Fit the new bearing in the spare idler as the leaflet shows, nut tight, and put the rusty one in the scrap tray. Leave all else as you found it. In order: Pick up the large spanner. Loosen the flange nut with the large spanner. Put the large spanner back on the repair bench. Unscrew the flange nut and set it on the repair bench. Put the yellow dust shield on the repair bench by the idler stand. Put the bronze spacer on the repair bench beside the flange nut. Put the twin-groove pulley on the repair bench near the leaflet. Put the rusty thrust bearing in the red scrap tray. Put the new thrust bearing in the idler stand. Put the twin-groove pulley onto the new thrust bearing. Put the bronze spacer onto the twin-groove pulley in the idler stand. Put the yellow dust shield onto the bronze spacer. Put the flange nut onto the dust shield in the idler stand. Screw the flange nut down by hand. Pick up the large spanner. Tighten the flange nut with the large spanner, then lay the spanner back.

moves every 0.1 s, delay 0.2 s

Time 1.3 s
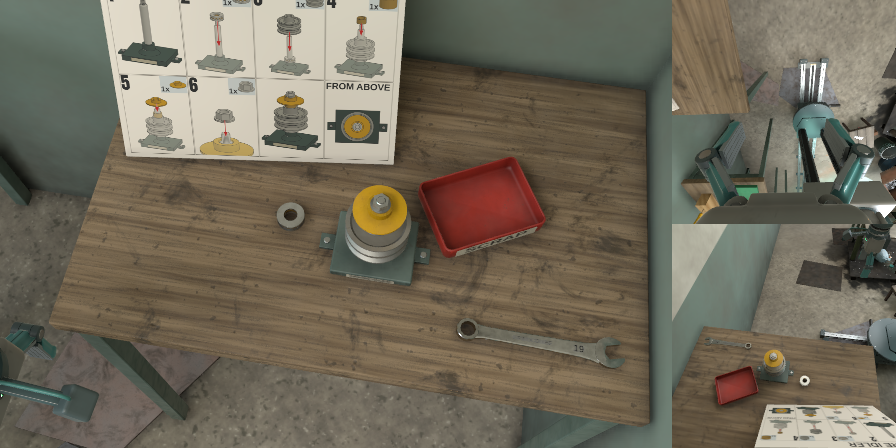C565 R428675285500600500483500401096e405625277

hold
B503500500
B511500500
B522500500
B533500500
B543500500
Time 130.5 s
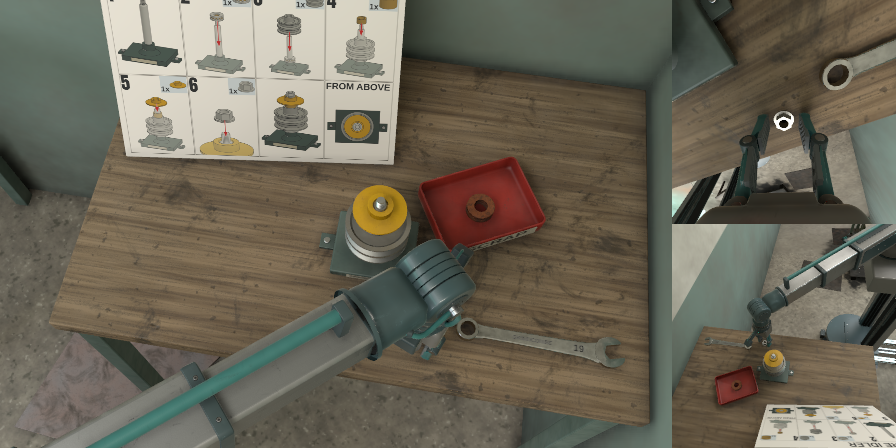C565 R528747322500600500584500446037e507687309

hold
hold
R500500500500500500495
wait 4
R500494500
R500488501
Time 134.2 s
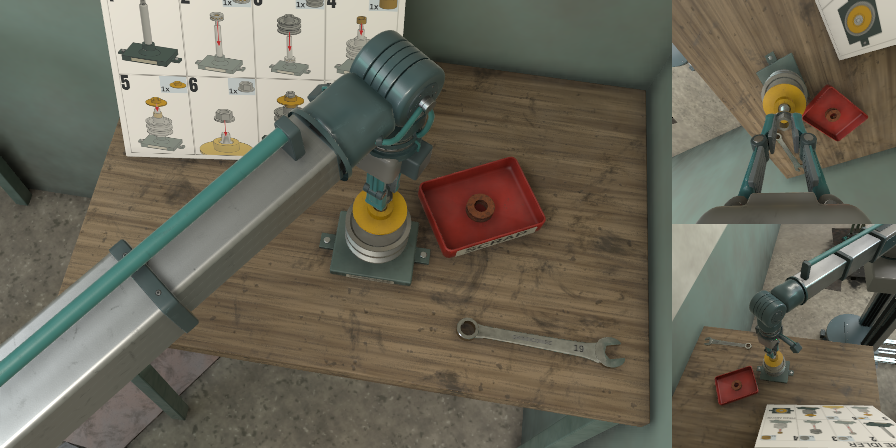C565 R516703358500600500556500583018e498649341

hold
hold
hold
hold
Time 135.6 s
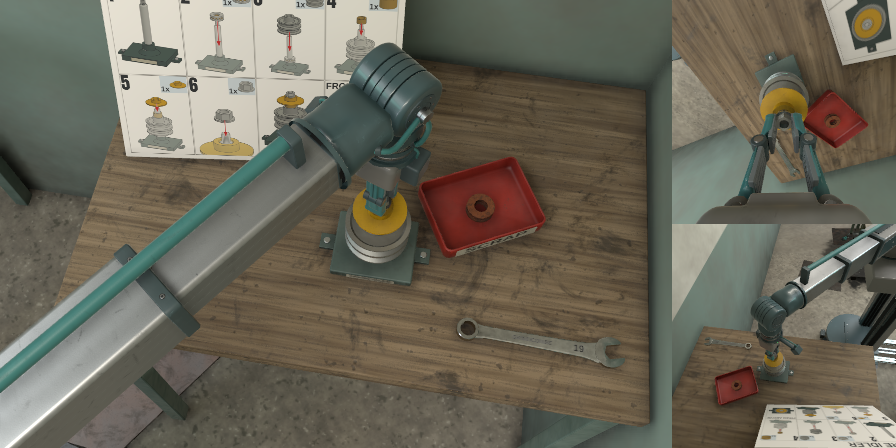C565 R516708358500600500552500586018e498653341

R500502500
R500503500
hold
R500500500
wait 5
R500500500500524500500
R500500500500547500500
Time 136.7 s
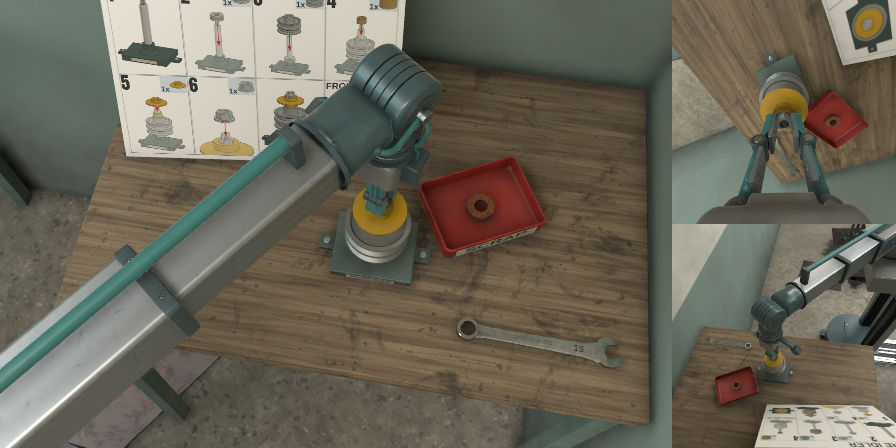C565 R516708358500600500552500586018e498653341

R500500500500564500500
R500500500500569500500
R500501500500571500500
R500501500500572500500
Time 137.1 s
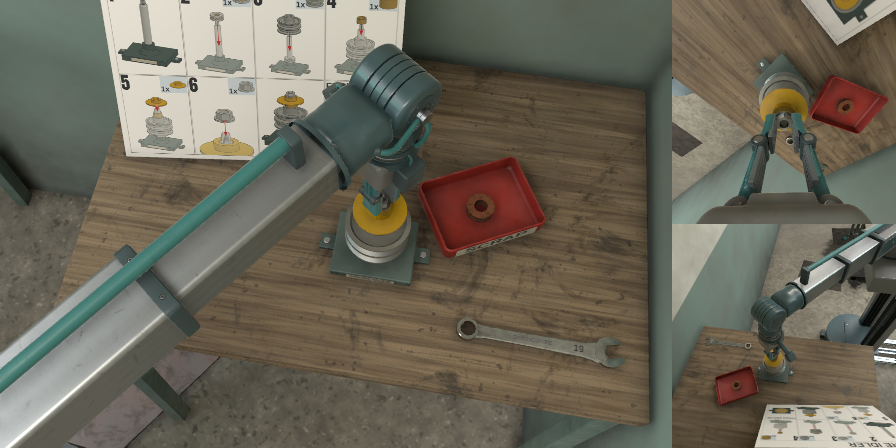C565 R516708358500600500582500558018e498653341

R500501500500572500500
R500501500500572500500
R500501500500572500500
R500501500500572500500
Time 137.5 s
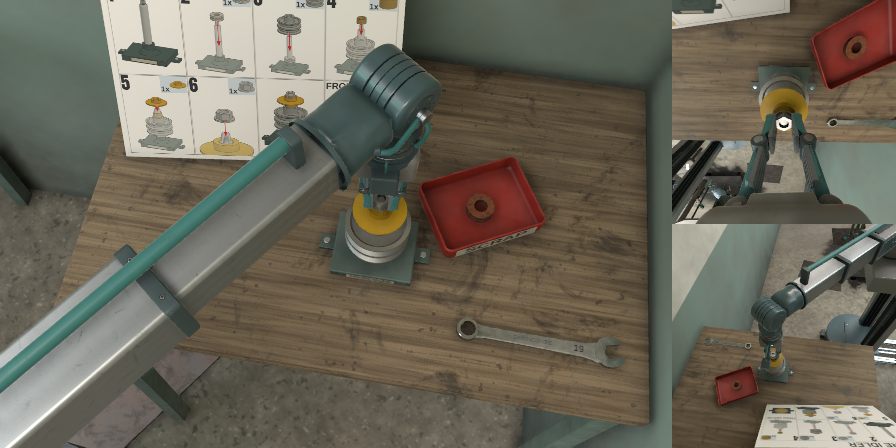C565 R516708358500600500598500479018e498653341

R500501500500572500500
R500501500500571500500
R500501500500571500500
R500501500500572500500
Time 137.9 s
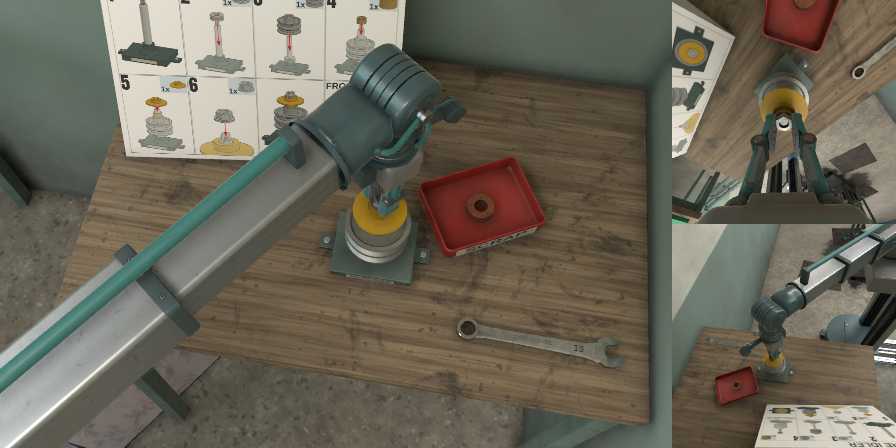C565 R516708358500600500550500413018e498653341

R501501500500572500500
R501501500500572500500
R500501500500572500500
R500501500500572500500
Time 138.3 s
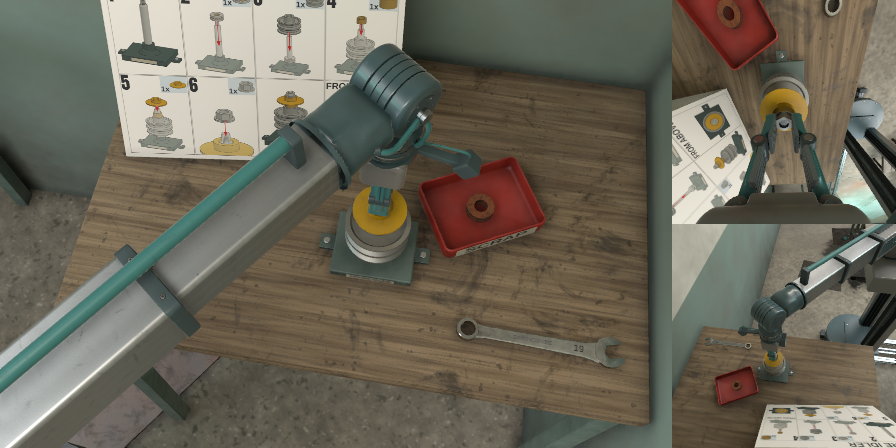C565 R516708358500600500469500405018e498653341

R500501500500572500500
R500501500500572500500
R500501500500572500500
R500501500500569500500
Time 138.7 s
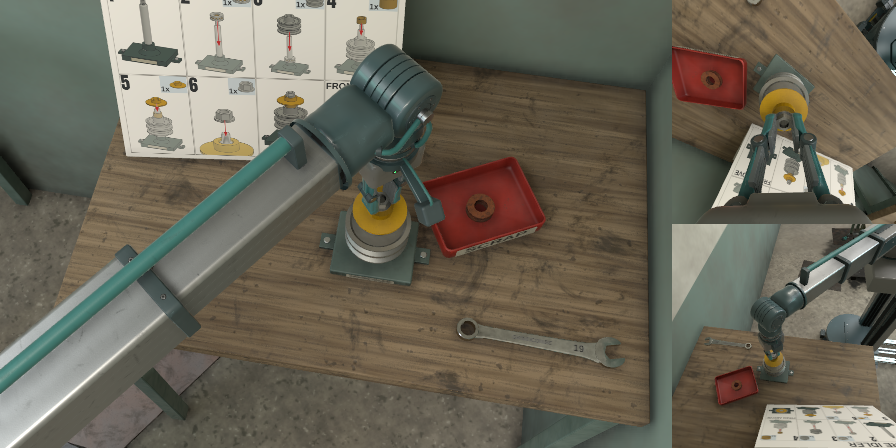C565 R516708358500600500409500459018e498653341

R500501500500558500500
R500501500500545500500
R500501500500527500500
R500501500500513500510
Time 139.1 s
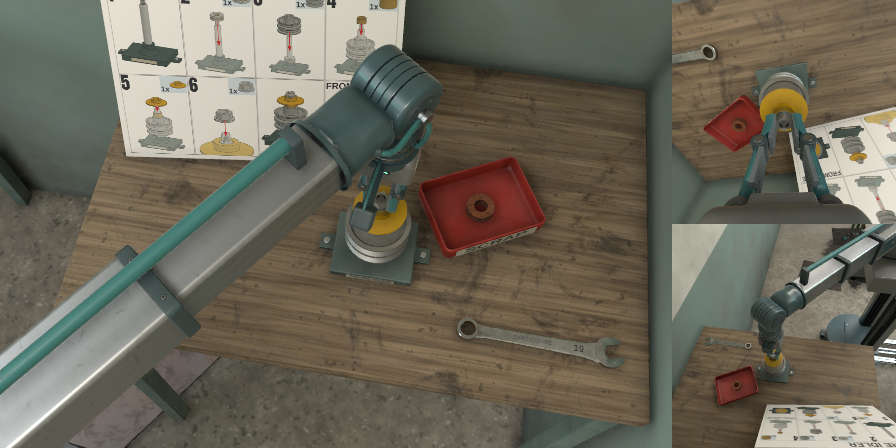C565 R516708358500600500407500536018e498653341

hold
hold
hold
hold
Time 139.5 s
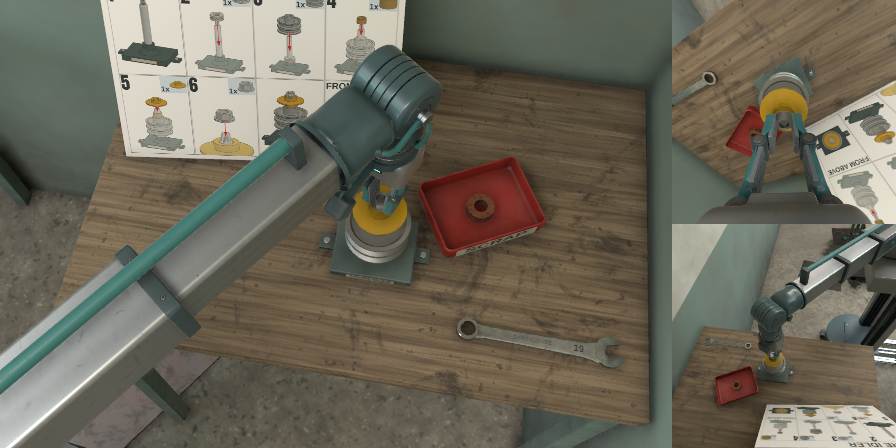C565 R516709358500600500418500557019e498653341

hold
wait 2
R500500500500477500500
R500500500500454500500
R500500500500436500500
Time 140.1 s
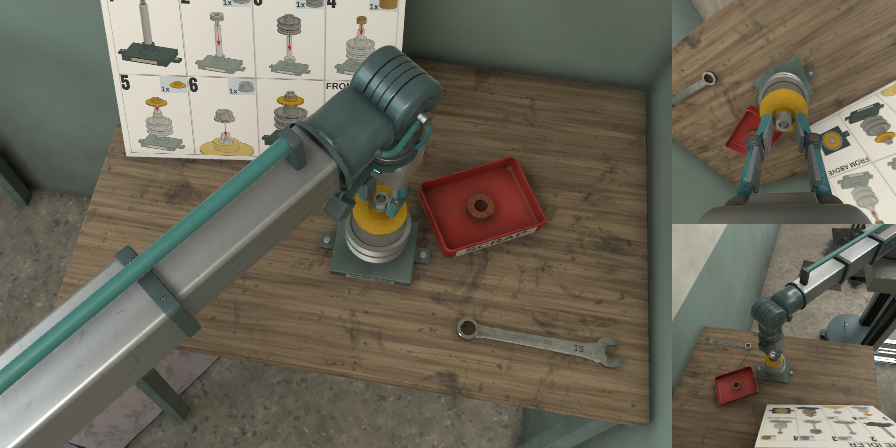C565 R516709358500600500418500557028e498654341

R500500500500431500500
R500500500500429500500
R500500500500428500500
R500500500500428500500
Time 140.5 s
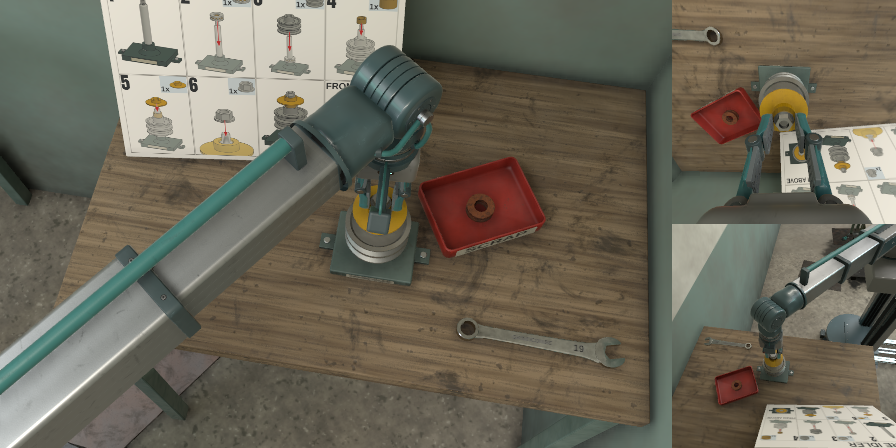C565 R516709358500600500400500500028e498654341

R500500500500428500500
R500500500500428500500
R500500500500428500500
R500500500500429500500
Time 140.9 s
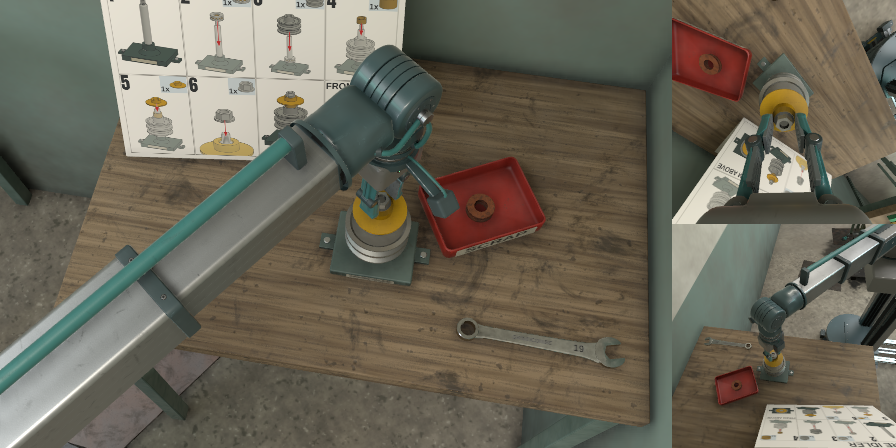C565 R516709358500600500433500426028e498654341

R500500500500429500500
R500500500500428500500
R500500500500428500500
R500499500500428500500
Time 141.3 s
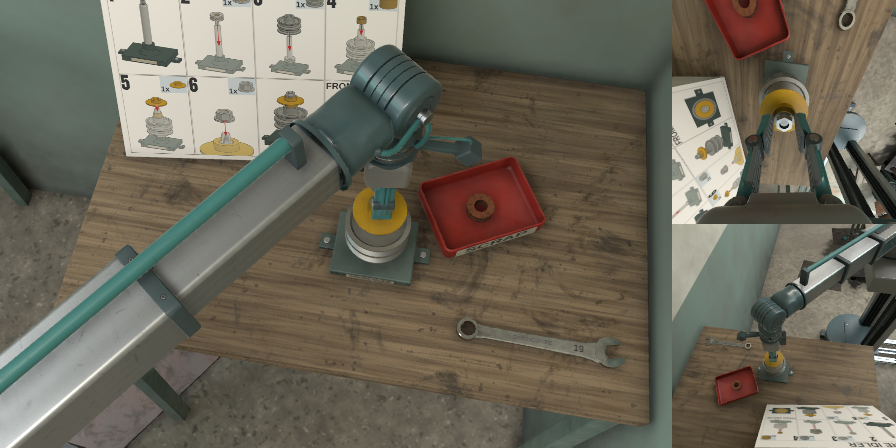C565 R516709358500600500510500400028e498654341

R500499500500428500500
R500500500500428500500
R500500500500429500500
R500500500500429500500
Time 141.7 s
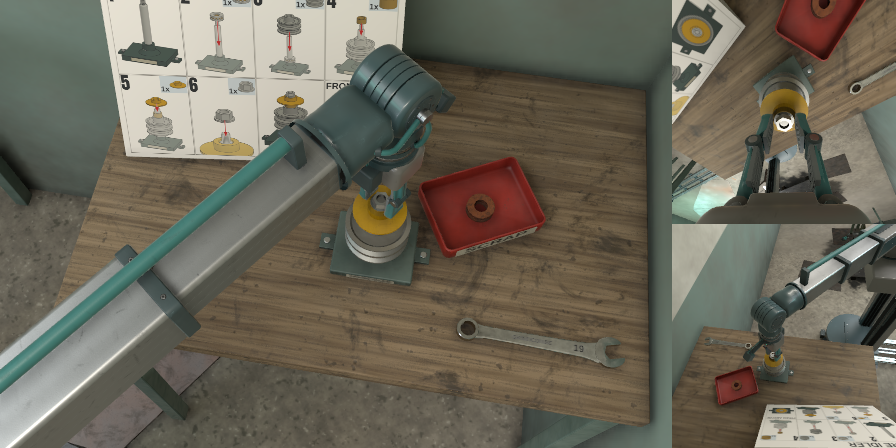C565 R516709358500600500581500441028e498653341

R500500500500428500500
R500500500500428500500
R500500500500428500500
R500500500500428500500
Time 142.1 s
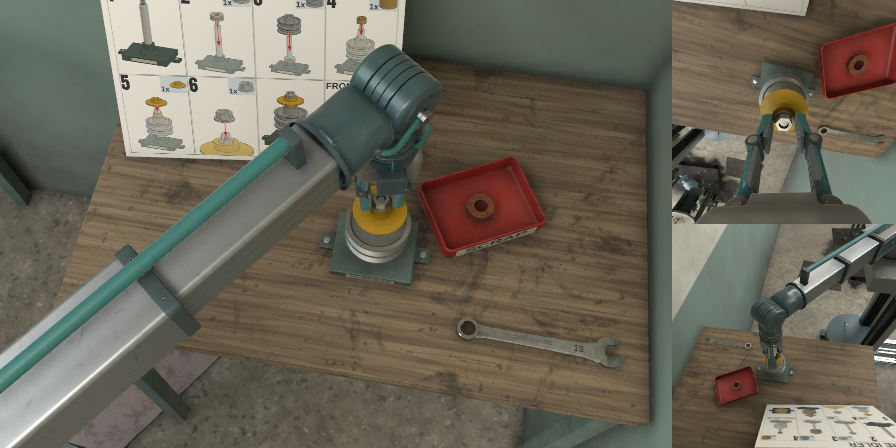C565 R516709358500600500598500520028e498653341

R500500500500430500500
R500500500500439500500
R500500500500451500500
R500500500500470500500
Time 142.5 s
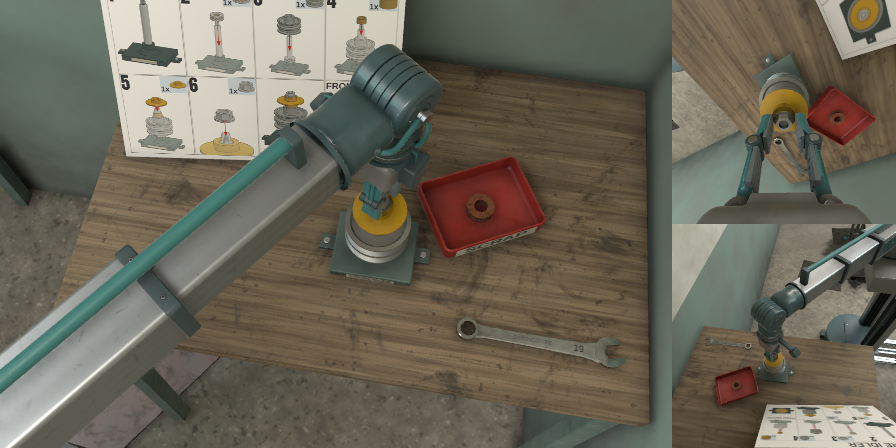C565 R516709358500600500551500586028e498653341

R500500500500485500500
hold
R500500500500499500485
hold
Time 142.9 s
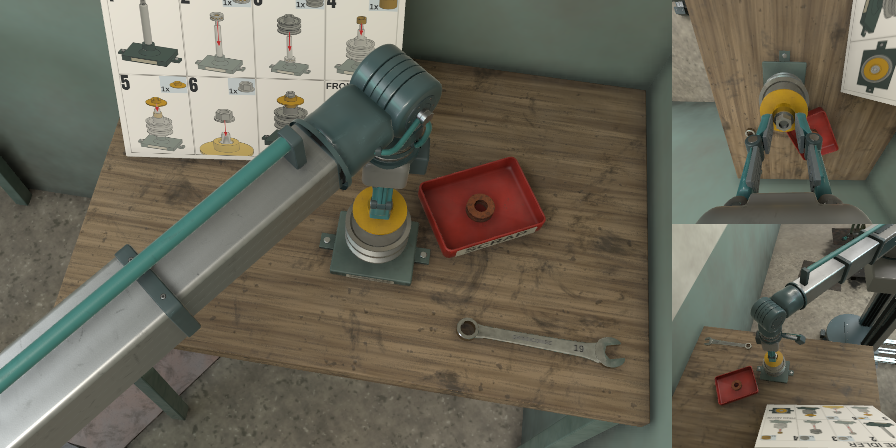C565 R516709358500600500510500600028e498653341

hold
hold
hold
hold
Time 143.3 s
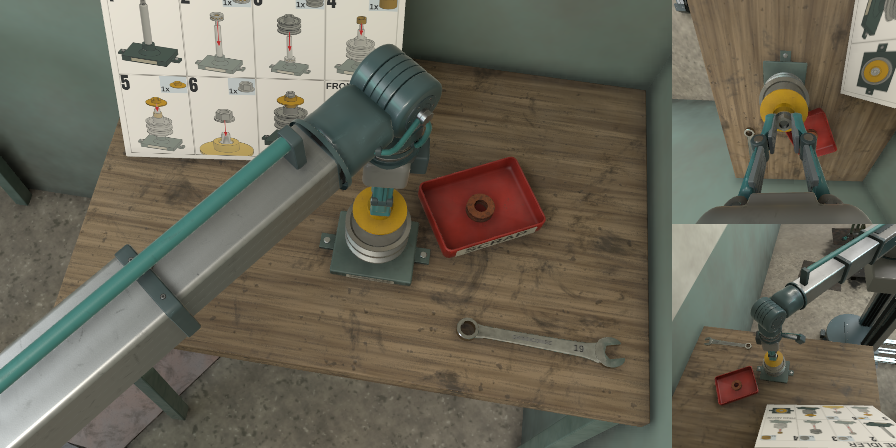C565 R516709358500600500509500600019e498653341

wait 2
R500500500500523500500
R500500500500546500500
R500500500500564500500
R500500500500570500500
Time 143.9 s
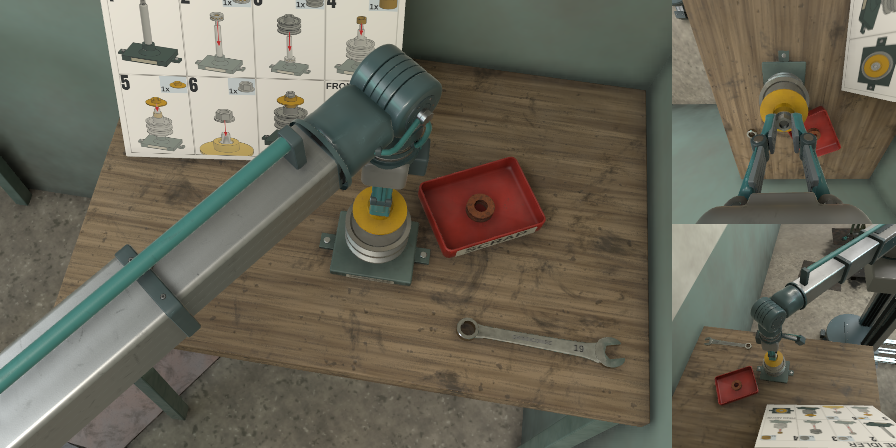C565 R516709358500600500521500598018e498653341

R500500500500571500500
R500500500500572500500
R500500500500572500500
R500500500500572500500
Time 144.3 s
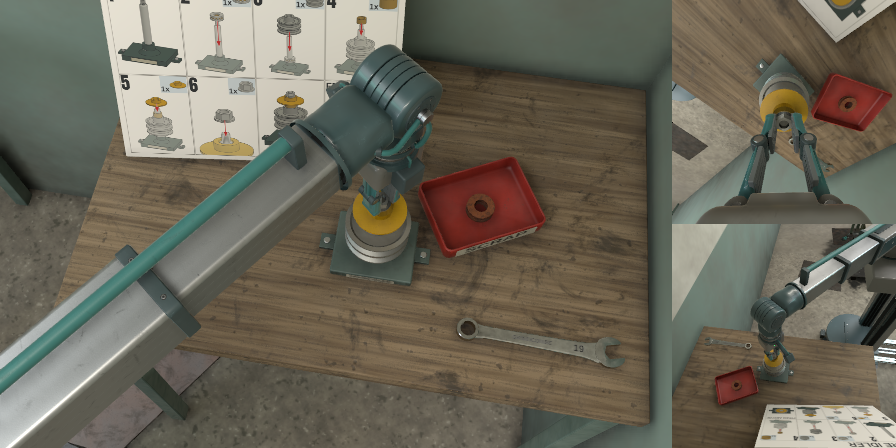C565 R516709358500600500585500553018e498653341

R500500500500572500500
R500500500500571500500
R500500500500572500500
R500500500500572500500
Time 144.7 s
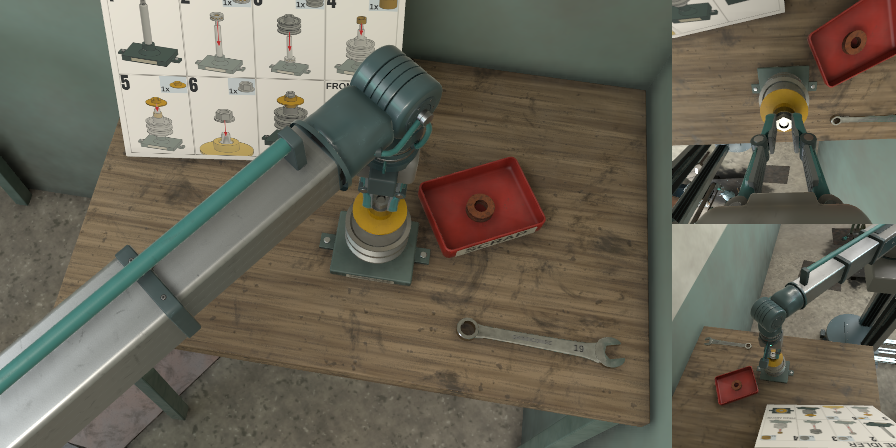C565 R516709358500600500596500472018e498653341

R500500500500572500500
R500500500500572500500
R500500500500572500500
R500500500500572500500
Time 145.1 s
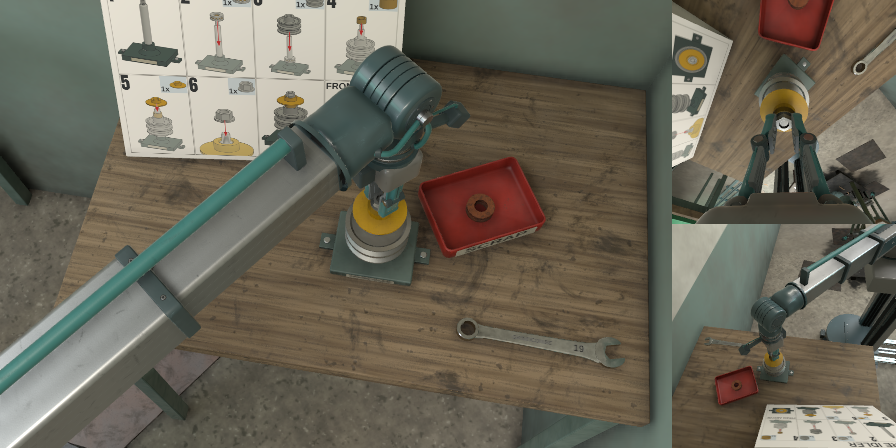C565 R516709358500600500544500410018e498654341

R500500500500571500500
R500500500500571500500
R500500500500572500500
R500500500500572500500
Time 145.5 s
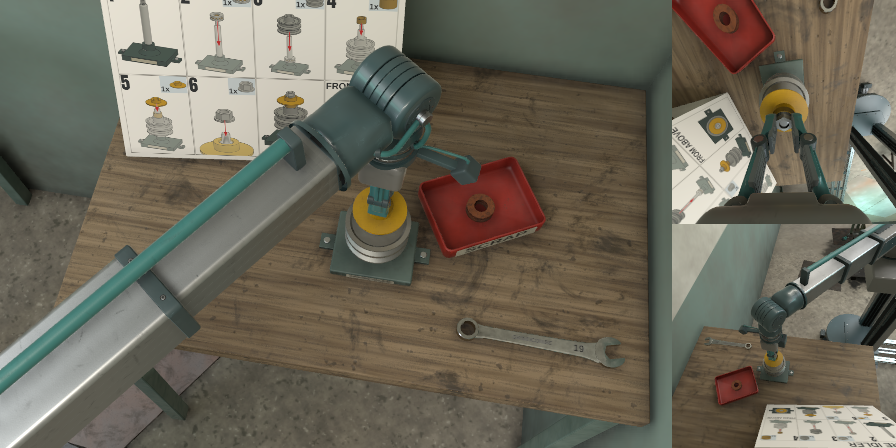C565 R516709358500600500463500407018e498654341

R500500500500572500500
R500500500500572500500
R500500500500572500500
R500500500500570500500
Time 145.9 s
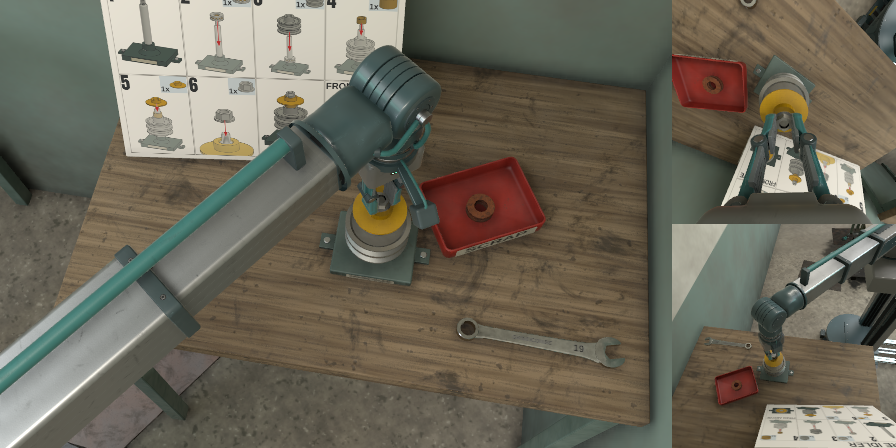C565 R516709358500600500406500465018e497654341

R500500500500561500500
R500500500500549500500
R500500500500531500500
R500500500500515500510
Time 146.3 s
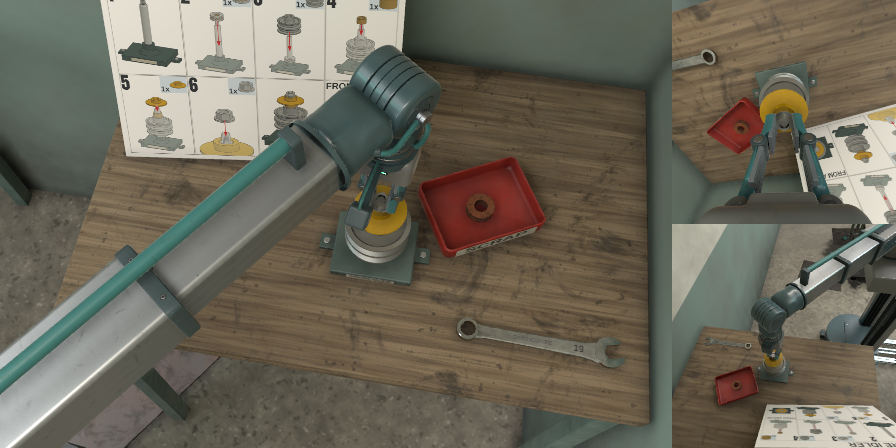C565 R516709358500600500408500540018e498654341

hold
hold
hold
hold
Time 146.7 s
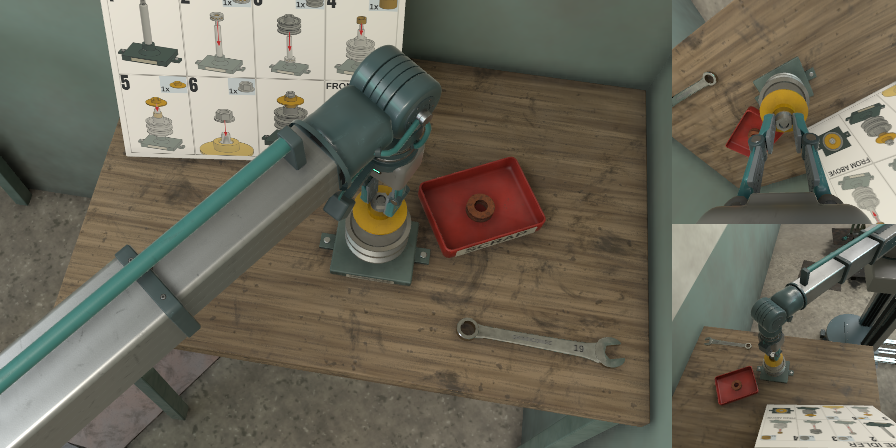C565 R516709358500600500418500557028e498654341

hold
R500500500500477500500
R500500500500454500500
R500500500500436500500
R500500500500430500500
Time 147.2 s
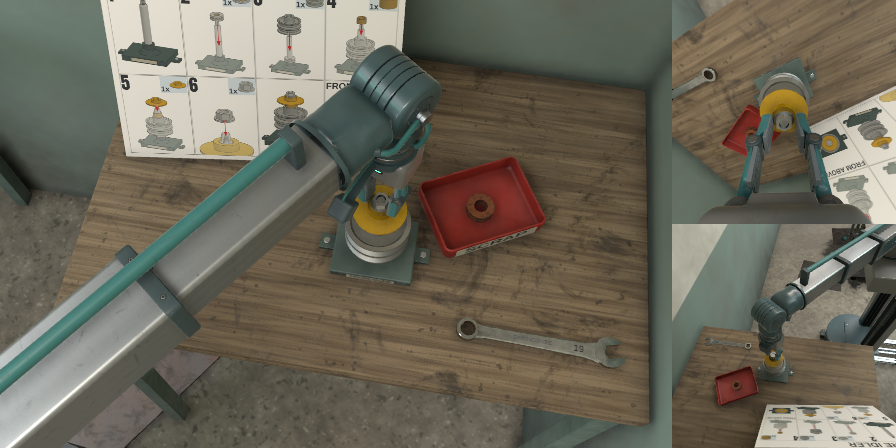C565 R516709358500600500412500547028e498654341

R500500500500429500500
R500500500500428500500
R500500500500428500500
R500500500500428500500
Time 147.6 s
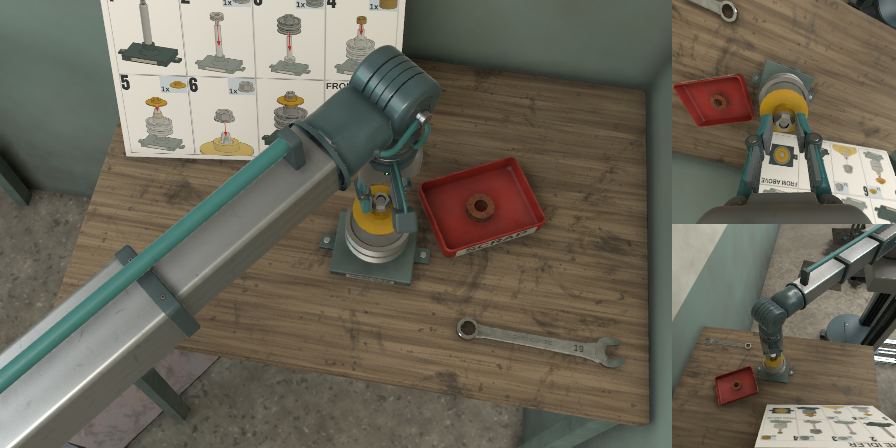C565 R516709358500600500405500469029e497654341

R500500500500429500500
R500500500500429500500
R500500500500428500500
R500500500500428500500
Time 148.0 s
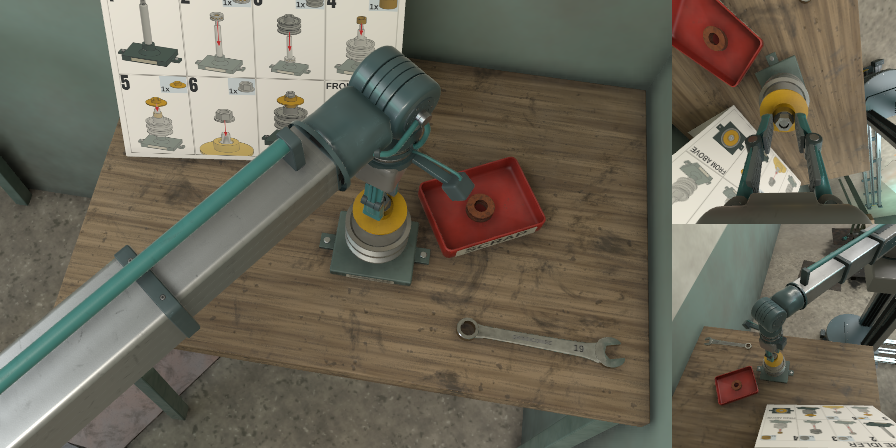C565 R516709358500600500459500409029e497654341

R500500500500428500500
R500500500499428500500
R500500500499428500500
R500500500499429500500
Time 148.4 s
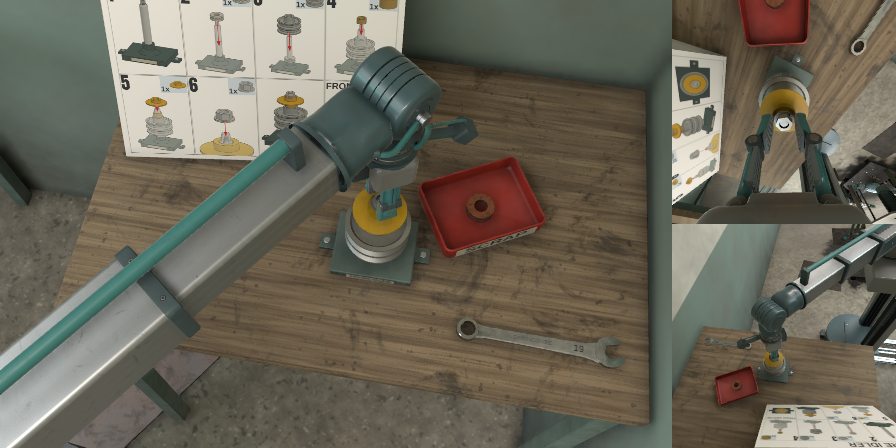C565 R516709358500600500540500408029e497654341

R500500500500429500500
R500500500500428500500
R500500500500428500500
R500500500500428500500
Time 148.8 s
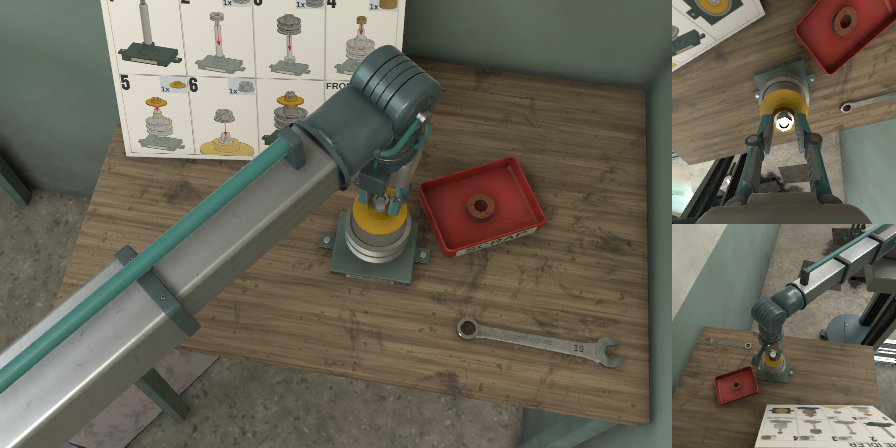C565 R516709358500600500595500468029e498654341

R500500500500428500500
R500500500500428500500
R500500500500429500500
R500500500500430500500
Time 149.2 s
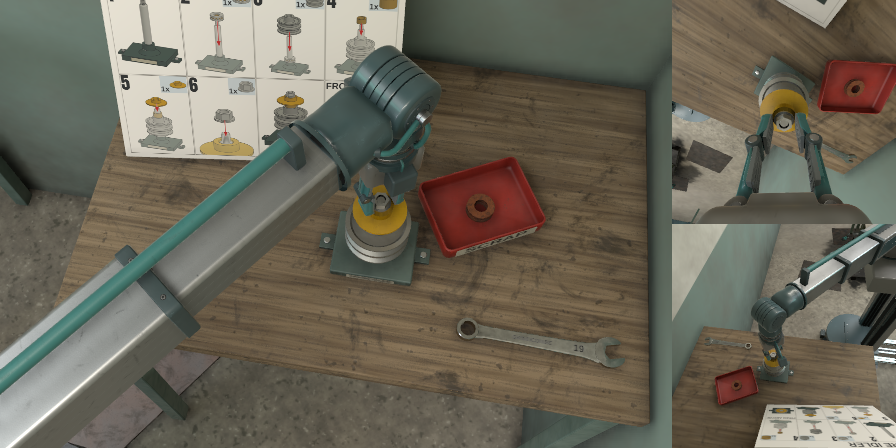C565 R516709358500600500587500549029e498654341

R500500500500439500500
R500500500500451500500
R500500500500470500500
R500500500500485500500
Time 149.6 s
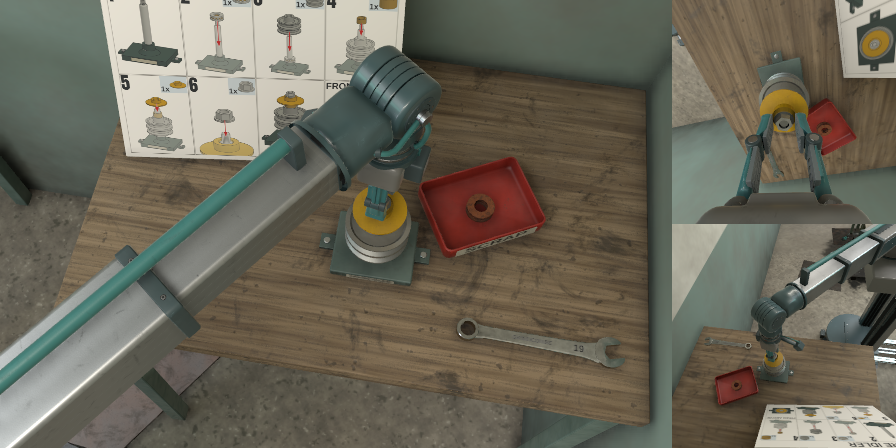C565 R516709358500600500528500596028e498654341

hold
R500500500500499500485
hold
hold
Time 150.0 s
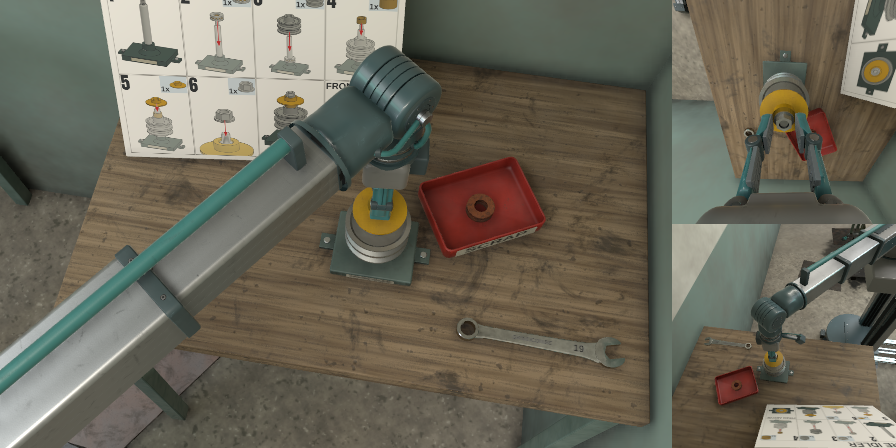C565 R516709358500600500509500600029e498654341

hold
hold
hold
hold
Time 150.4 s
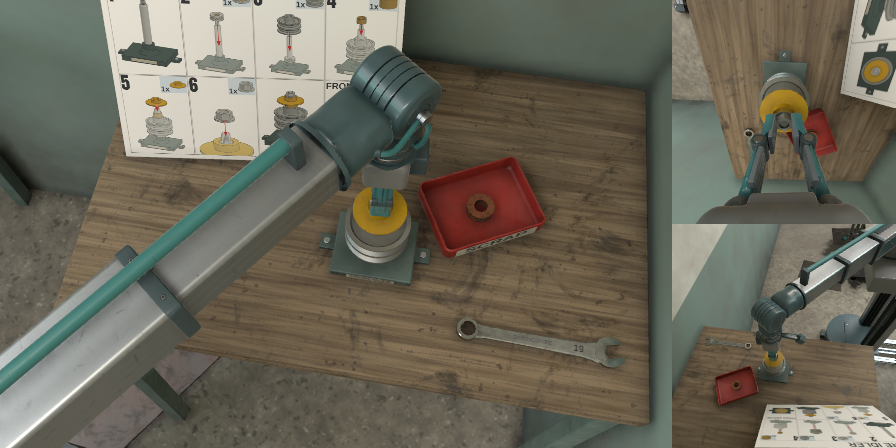C565 R516709358500600500509500600019e498654341

hold
R500500500500523500500
R500500500500546500500
R500500500500564500500
R500500500500569500500
R500500500500571500500
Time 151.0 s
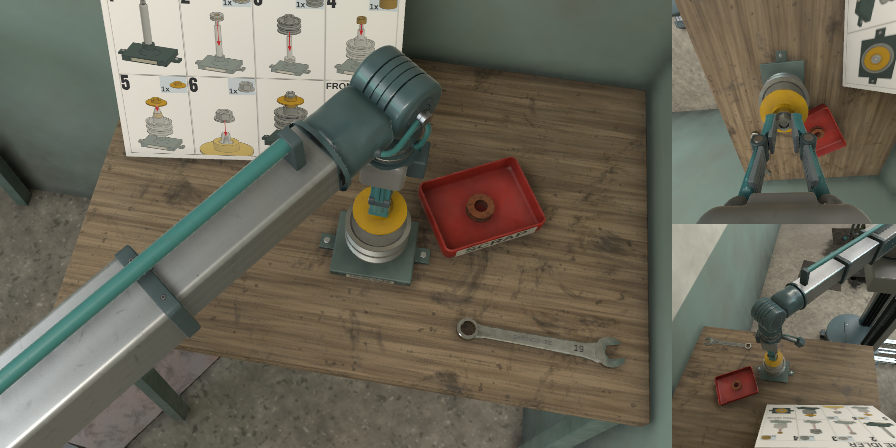C565 R516709358500600500530500595018e498654341

R500500500500572500500
R500500500500572500500
R500500500500572500500
R500500500500572500500
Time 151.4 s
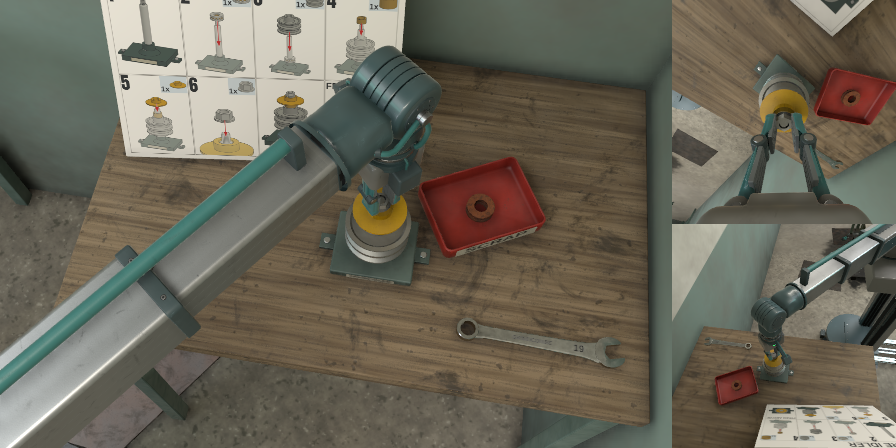C565 R516709358500600500590500544018e498654341

R500500500500572500500
R500500500500572500500
R500500500500572500500
R500500500500572500500
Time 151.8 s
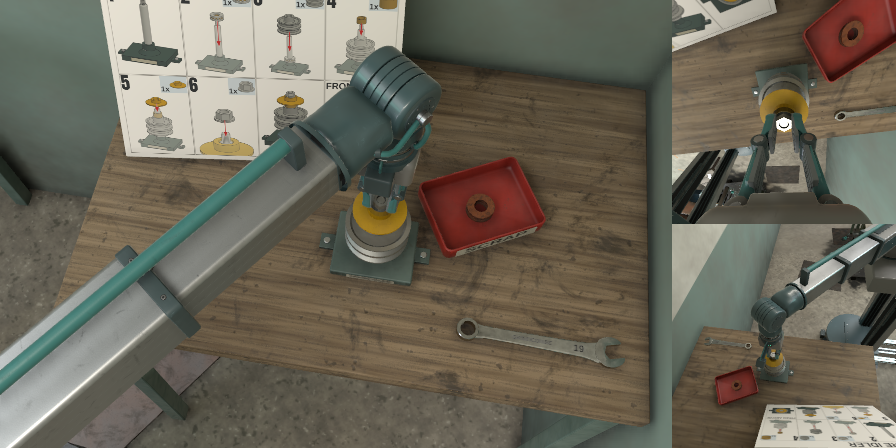C565 R516709358500600500593500463018e498654341

R500500500500571500500
R500500500500571500500
R500500500500572500500
R500500500500572500500
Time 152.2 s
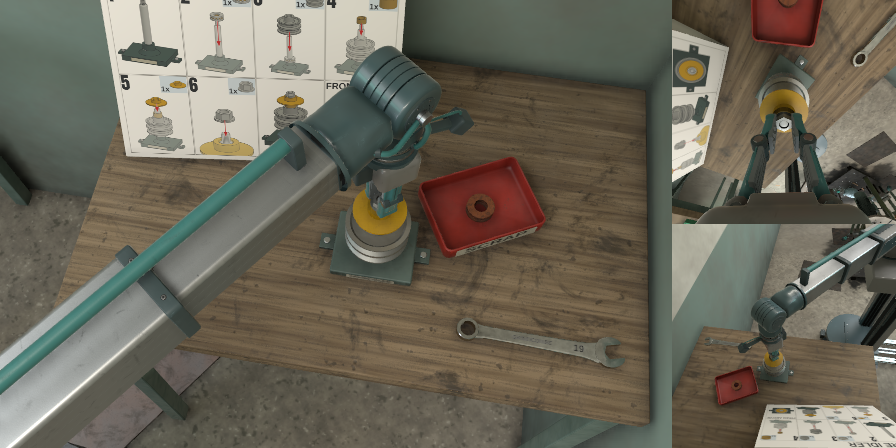C565 R516709358500600500534500406018e498654341

R500500500500572500500
R500500500500572500500
R500500500500572500500
R500500500500572500500
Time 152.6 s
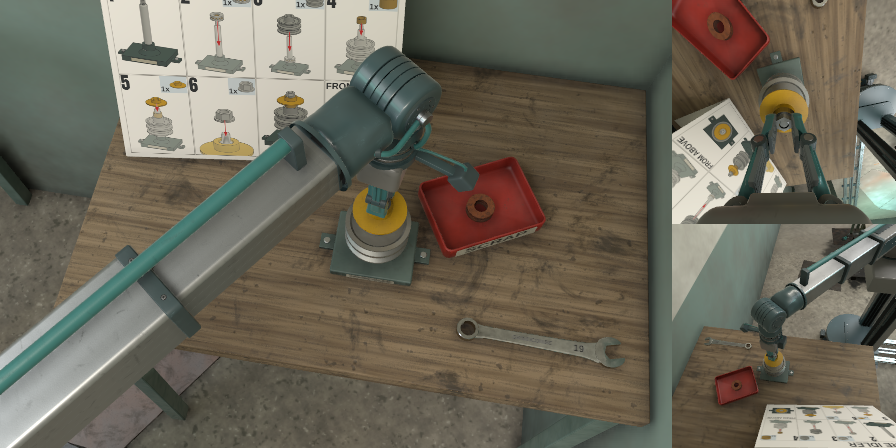C565 R516709358500600500454500411018e498654341

R500500500500572500500
R500500500500572500500
R500500500500570500500
R500500500500561500500
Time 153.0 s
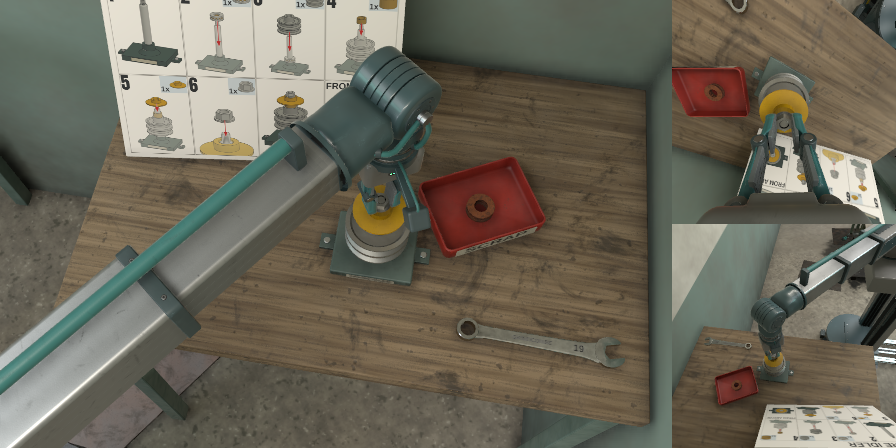C565 R516709358500600500403500475018e498654341

R500499500500549500500
R500499500500530500500
R500499500500515500510
hold
